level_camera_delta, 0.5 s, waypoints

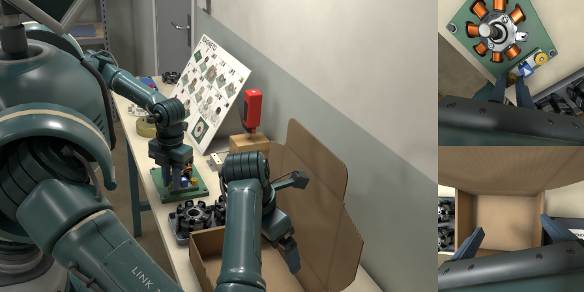R 117 571 638, 30 93 21, 56 0 -83, 110. L -106 674 989, 0 100 0, 84 0 -54, 20. Base. Camera 720, 1 49 87, 100 -3 0

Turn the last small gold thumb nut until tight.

R500500500 L497500503501588500490 B500500500
